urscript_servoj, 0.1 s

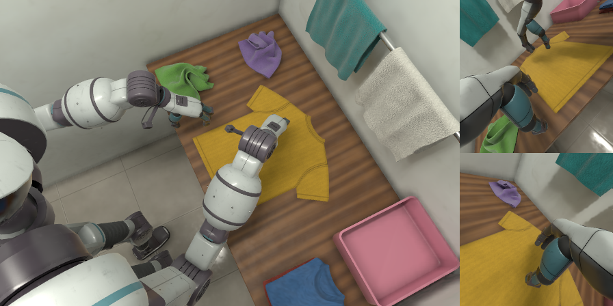R joints 26 3 -21 111 2 -84 8, 633 -17 105, 0 -1 -100, 97 25 0, 78, tips 22 9 153, 30 107 155, 6 107 154. L joints 5 34 -10 133 31 -74 2, 459 195 103, 0 1 -100, -87 49 0, 77, tips 22 -9 153, 30 -107 155, 6 -107 154. Torso joints 534. Base. Camera 280 -268 1148, 20 26 -94, 80 -60 0
servoj([0.4547, 0.0467, -0.3631, 1.9363, 0.0263, -1.4708, 0.1388]) # right
rq_move(89) # right
set_thumb([0.022, 0.009, 0.153]) # right
set_index([0.030, 0.107, 0.155]) # right
set_middle([0.006, 0.107, 0.154]) # right
servoj([0.0807, 0.5922, -0.1827, 2.3181, 0.5456, -1.2937, 0.0317]) # left
rq_move(89) # left
set_thumb([0.022, -0.009, 0.153]) # left
set_index([0.030, -0.107, 0.155]) # left
set_middle([0.006, -0.107, 0.154]) # left
set_torso([0.534])
set_base([0.000, 0.000, 0.0000])

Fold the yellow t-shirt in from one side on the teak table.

servoj([0.5098, 0.1070, -0.4275, 1.8846, 0.1275, -1.4275, 0.1473]) # right
rq_move(128) # right
set_thumb([0.022, 0.019, 0.153]) # right
set_index([0.030, 0.096, 0.155]) # right
set_middle([0.006, 0.096, 0.154]) # right
servoj([0.0966, 0.6263, -0.1984, 2.2922, 0.6325, -1.2613, -0.0467]) # left
rq_move(128) # left
set_thumb([0.022, -0.020, 0.153]) # left
set_index([0.030, -0.097, 0.155]) # left
set_middle([0.006, -0.096, 0.154]) # left
set_base([0.000, 0.000, -0.0001])
